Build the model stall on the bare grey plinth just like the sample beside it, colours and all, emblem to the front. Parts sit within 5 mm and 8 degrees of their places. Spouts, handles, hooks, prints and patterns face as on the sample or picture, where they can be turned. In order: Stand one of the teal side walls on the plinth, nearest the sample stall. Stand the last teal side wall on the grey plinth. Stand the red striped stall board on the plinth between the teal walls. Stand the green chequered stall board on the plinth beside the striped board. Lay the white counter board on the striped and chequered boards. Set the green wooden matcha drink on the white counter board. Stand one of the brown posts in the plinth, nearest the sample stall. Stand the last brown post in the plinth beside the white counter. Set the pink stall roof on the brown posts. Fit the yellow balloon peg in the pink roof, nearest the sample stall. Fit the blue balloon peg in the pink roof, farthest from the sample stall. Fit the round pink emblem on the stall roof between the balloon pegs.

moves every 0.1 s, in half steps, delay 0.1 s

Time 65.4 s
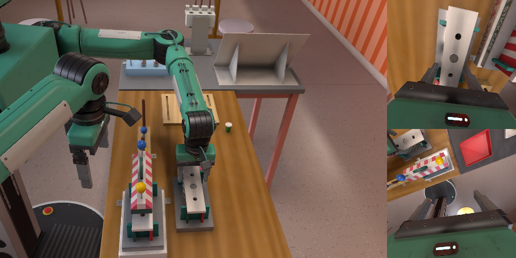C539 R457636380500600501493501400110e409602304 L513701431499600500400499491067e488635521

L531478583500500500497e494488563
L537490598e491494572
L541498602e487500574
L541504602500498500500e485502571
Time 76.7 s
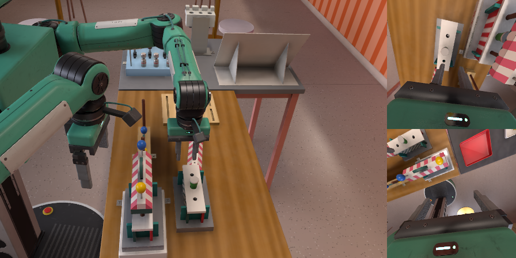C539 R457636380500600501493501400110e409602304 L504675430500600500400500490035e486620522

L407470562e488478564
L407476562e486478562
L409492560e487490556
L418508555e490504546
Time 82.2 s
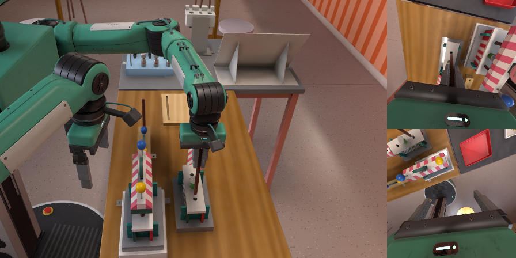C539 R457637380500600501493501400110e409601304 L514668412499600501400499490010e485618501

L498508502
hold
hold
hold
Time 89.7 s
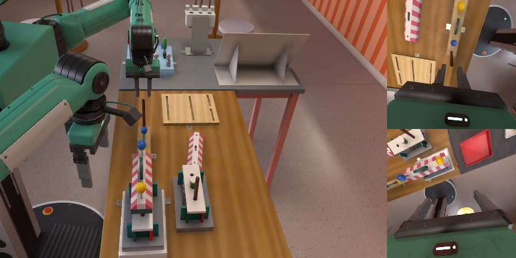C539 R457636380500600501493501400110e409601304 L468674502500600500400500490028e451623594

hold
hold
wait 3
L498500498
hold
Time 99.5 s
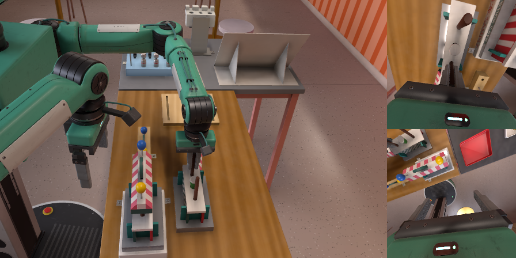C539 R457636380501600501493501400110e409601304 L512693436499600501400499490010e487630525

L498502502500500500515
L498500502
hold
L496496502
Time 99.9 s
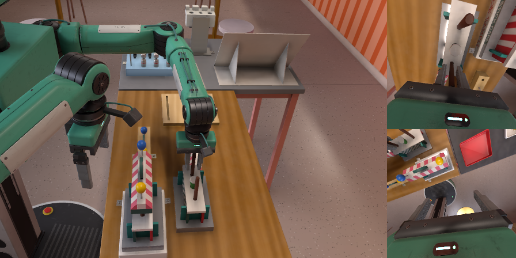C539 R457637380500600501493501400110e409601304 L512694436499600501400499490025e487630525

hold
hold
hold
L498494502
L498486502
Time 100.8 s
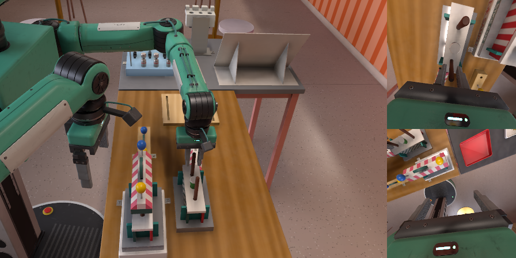C539 R457636380501600501493501400110e409601304 L512688436499600501400499490025e487626526

L499438508
L499444520500500500508
L502474548500504500500
L505504574500508500511
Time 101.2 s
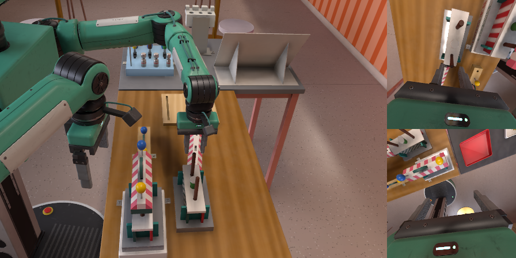C539 R457636380501600501493501400110e409601304 L512676438499600500400499490036e486620528

L508530592500510500500e488518578
L508542596500510500509e484522581
L506550596500508500500e482524577
L506554592500508500509
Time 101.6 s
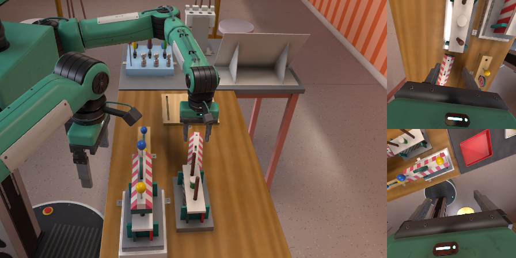C539 R457636380500600501493501400110e409601304 L514681455499600500400499497056e484623543

L507560588502508500500
L507568582502508500504
L504576566500508500500
L502578548
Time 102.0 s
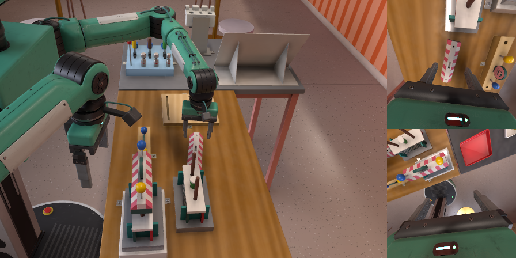C539 R457636380501600501493501400110e409601304 L516694473499600501400499503069e479630558

L499566526500502500500e495526511
L500550512e500516500
L500530502e501516496
L498516500
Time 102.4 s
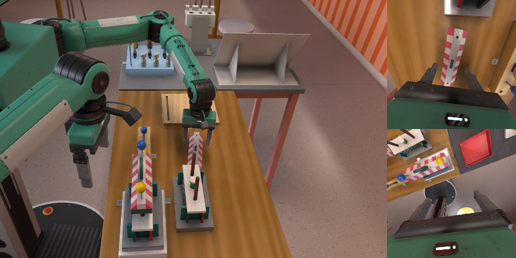C539 R457636380500600500493501400110e409602304 L516708480499600500400499505069e477636563

L498504500
hold
hold
hold
hold
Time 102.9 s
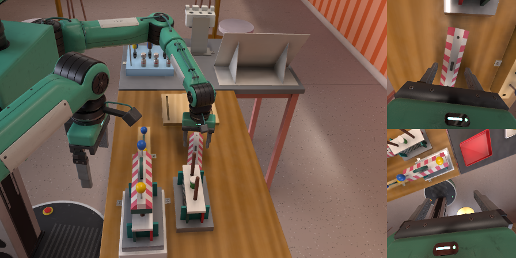C539 R457636380500600501493501400110e409601303 L516710480499600501400499505069e477638563

hold
L498504502500502500500
L498512502
L497524504
L496534502500502498500
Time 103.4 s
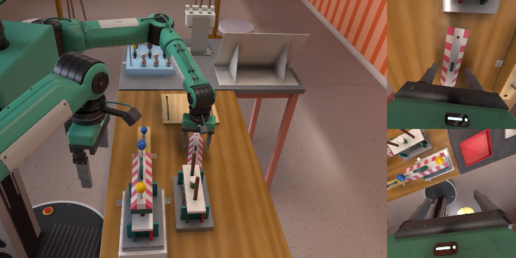C539 R457636380501600501493501400110e409601303 L516712480499600501400499506069e477638562

L496540502
L498540502
L498528502
L498516502
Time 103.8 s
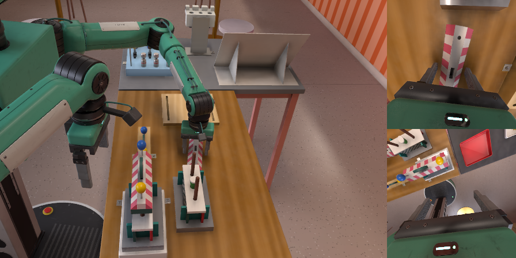C539 R457636380500600501493501400110e409601303 L516720480500600500400500507069e477642562

L498506502
hold
hold
L498498500500500500460
L498498500500500500460
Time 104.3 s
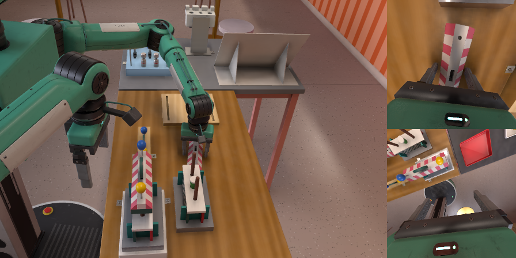C539 R457636380501600501493501400110e409601303 L516722480500600501400500507069e477644562

L498498500500500500460
L498498502500500500460
L498498502500500500490
L498498502500500500490
L498498500500500500490
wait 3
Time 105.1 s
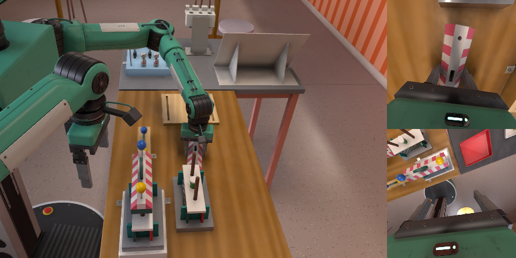C539 R457636380500600501493501400110e409601303 L516722480500600501400500507051e477644562

hold
L498492502
L498484502
L498464500e504478498
L498444498
L498418496
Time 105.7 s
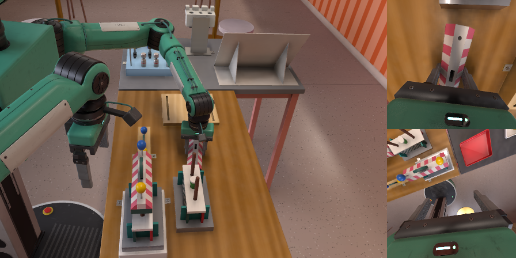C539 R457636380500600500493501400110e409601304 L516719480500600501400500507051e477642562

L497400492500498500500
L494392487e503450494
L491392481e504446487
L490390471500498500500e507450479
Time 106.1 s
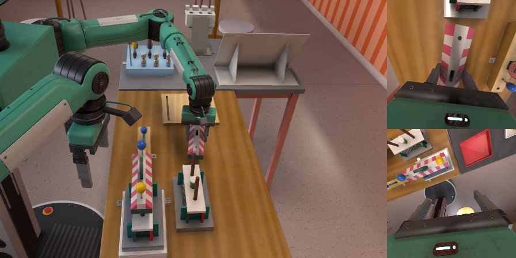C539 R457636380500600500493501400110e409601304 L516700479500600501400500506051e477633563

L487396463500496500500e510456470
L485406447500496500500e514452456
L479418432498494500500
L475438415500492500500
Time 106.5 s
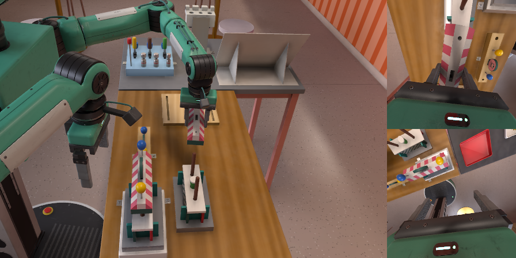C539 R457636380500600500493500400110e409601304 L513679471500600501400500504051e479622557

L473460403500492500500
L471474397500492500500e522480408
L471480397498492500500e519484409
L469488399498492500500e515490409
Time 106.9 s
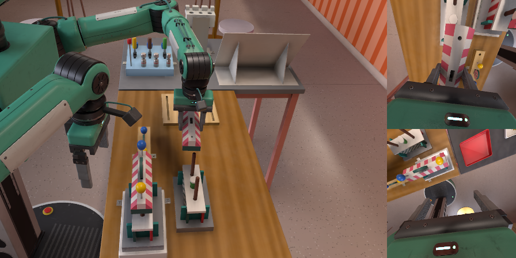C539 R457636380500600500493501400110e409601304 L508669451499600501400499498051e483616540

L470496405498492500500e511498412
L476510424500494500500e507506429
L483522448500496500500e505512447
L490528473
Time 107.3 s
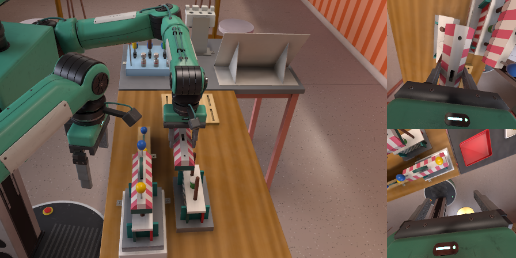C539 R457637379500600501493501400110e409601304 L502669431499600501400499492051e486615523

L495524493
L498514502
L499506504
hold
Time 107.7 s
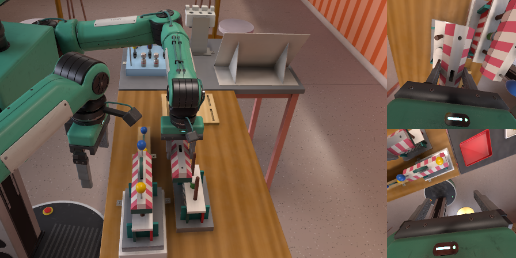C539 R457636380500600500493501400110e409601304 L501674427499600501400499491051e486618519

hold
hold
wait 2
L502498502
L510498499
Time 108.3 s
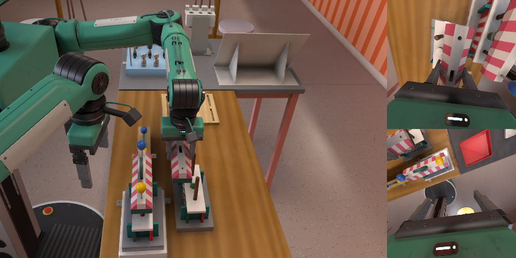C539 R457636380500600501493501400110e409601304 L501675427499600501400499492051e486618519

L522498497
L532500496
L539500493
L539502493500500498500
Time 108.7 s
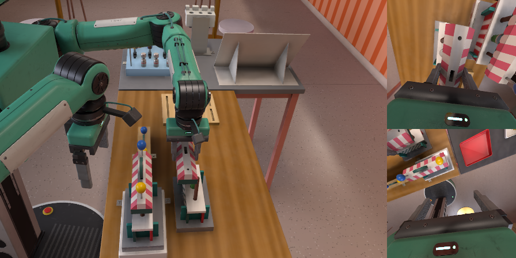C539 R457636380501600501493501400110e409601304 L506675426499600501400499492051e486619517

L529504494
L518508498
L506508501
L500506502
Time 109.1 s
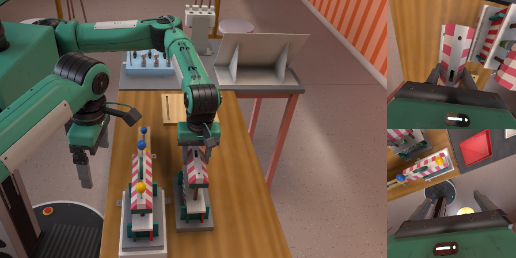C539 R457636380500600501493501400110e409601304 L513676424499600501400499491051e487620514

L498506502
L498506502
L496506502
hold
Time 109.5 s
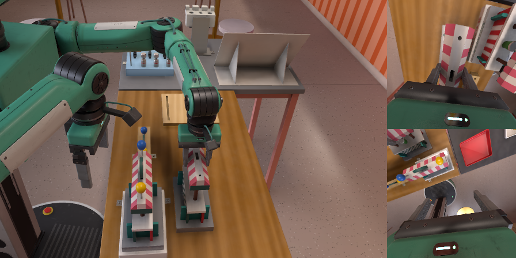C539 R457636380501600501493501400110e409601304 L513678424499600501400499492051e487621514

L498502502
hold
hold
hold
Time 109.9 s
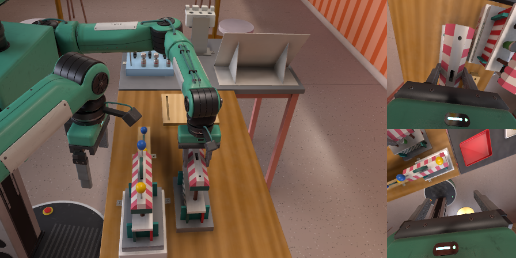C539 R457636380501600501493501400110e409601304 L513679424499600501400499492051e487622514

L498504502e499496496
L498508502e499498496
L496514502
L496520502
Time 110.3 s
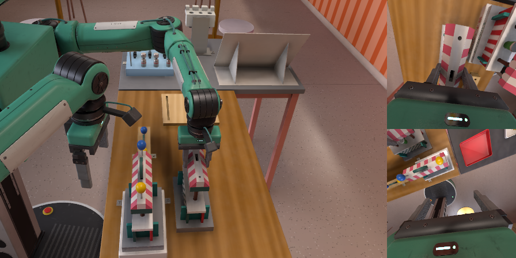C539 R457636380501600501493501400110e409601304 L513680424499600501400499492051e487621514

L498524502
L498524502
L496524502
L496524502
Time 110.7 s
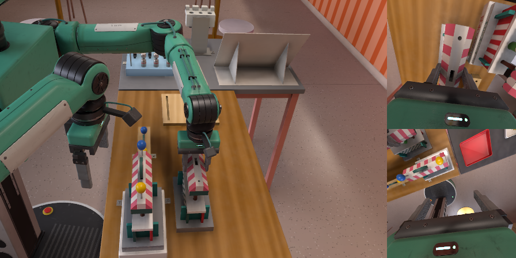C539 R457636380500600501493501400110e409601304 L513684425499600501400499492051e487623514

L498520500
L498518502
hold
hold
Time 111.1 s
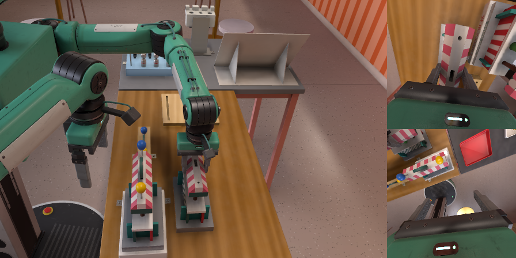C539 R457636380501600501493501400110e409601304 L513685424500600501400500492051e487624514

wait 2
L498514502
L498508502
L498504502
L498502502500500500515
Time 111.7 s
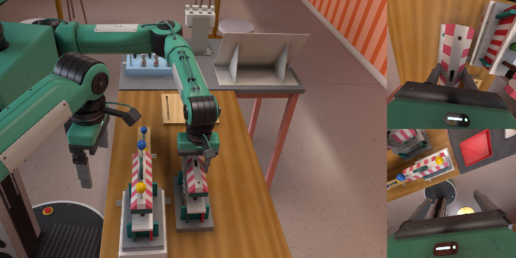C539 R457637380500600501493501400110e409601304 L513685424499600501400499492051e487625514

L496500502
L496498502
hold
hold
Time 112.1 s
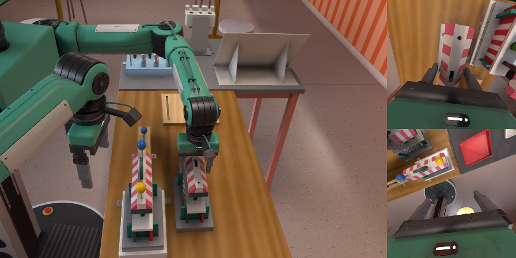C539 R457636380500600501493501400110e409601304 L513685424499600501400499492066e487625514

hold
hold
L498494502
L498486502
L498470502
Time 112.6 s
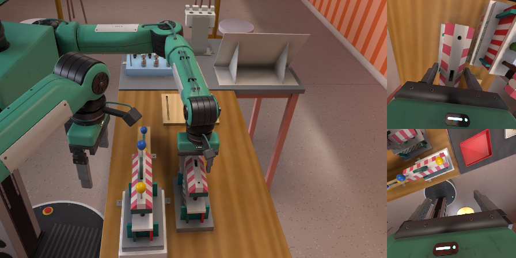C539 R457636380500600501493501400110e409601304 L513685424499600501400500492066e487624514

L496456502
L495442505e496472501
L489436509498500500496e495466509
L469442528e496468529
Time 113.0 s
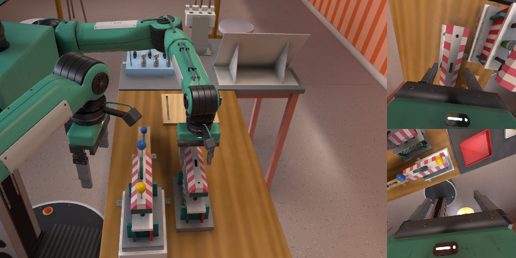C539 R457636380500600501493501400110e409601304 L512675425500600501400500492066e487620514

L448458547500498500494e495476553
L432482563e495490569
L423502572500500502495e494500575
L421518575500500502500e490502580
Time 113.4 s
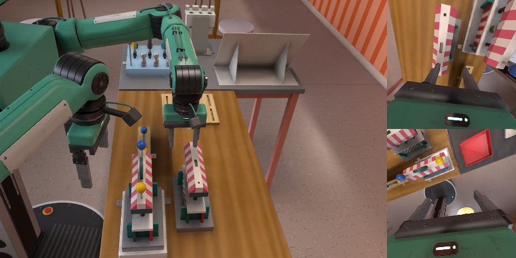C539 R457636380500600501493501400110e409601304 L501668435500600501400500491051e485615525

L421524573500498500495
L420528571
L420532571500500502496
L426544568
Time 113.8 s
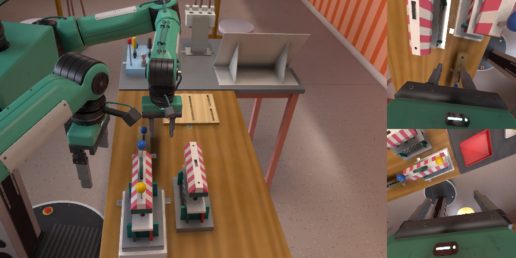C539 R457636380500600501493501400110e409601304 L485674450500600500400500490042e483615541

L433558561
L446572547
L462578533e495534527
L478568519e499532510
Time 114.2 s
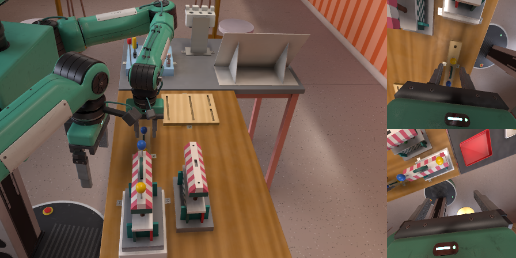C539 R457636380501600501493501400110e409601304 L473687461500600500400500490042e480622553

L489552509502498500497
L497534504500498500497
L498518502500500500500
hold
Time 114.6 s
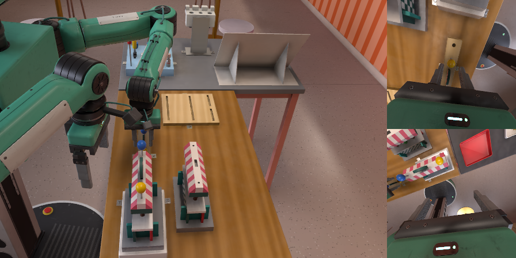C539 R457636380500600501493501400110e409601304 L471697463499600501401499489039e480628554

hold
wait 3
L500504502
L500512502
L500526502
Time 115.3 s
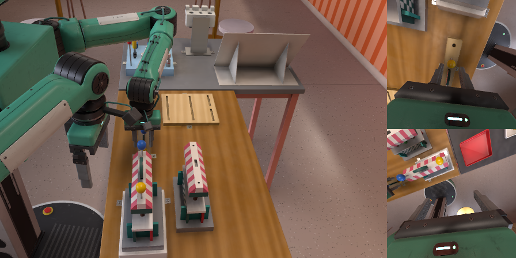C539 R457636380501600501493501400110e409601304 L471697463500600501401500490039e480628554

L498536500
L498542500
L498540502
L498530502
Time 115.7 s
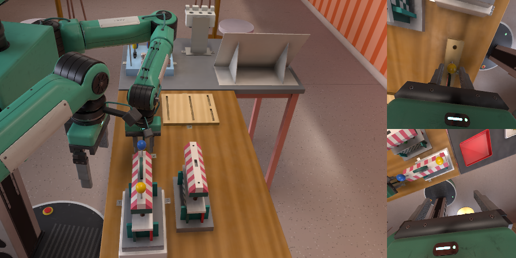C539 R457636380500600501493501400110e409601304 L471704463499600501401499490039e481633554

L498516502
L498506502
hold
hold
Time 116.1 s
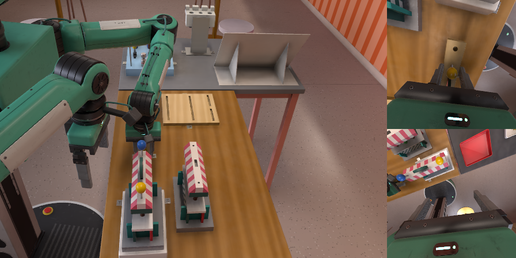C539 R457636380500600501493501400110e409601304 L471709463499600501401500490039e481636554

L498498500500500500461
hold
hold
hold
